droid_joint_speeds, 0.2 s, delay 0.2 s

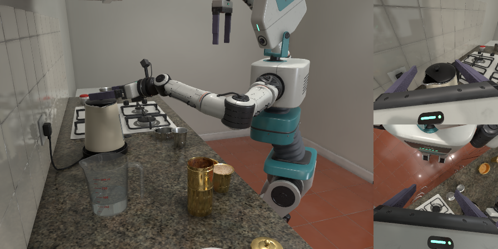R joints 160 -10 -112 47 -17 115 -120, 300 55 431, 0 0 -100, 0 100 0, 128. L joints 109 93 -101 111 -141 30 54, 595 502 253, 98 10 -19, 10 -100 0, 128. Torso joints 349. Camera -182 1325 492, 43 -84 -32, -89 -46 0

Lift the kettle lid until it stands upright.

[0.00, 0.00, 0.00, 0.00, 0.00, 0.00, 0.00, 0.00, -0.06, -0.17, -0.03, -0.18, -0.14, -0.07, 0.16, 0.31, 0.000]
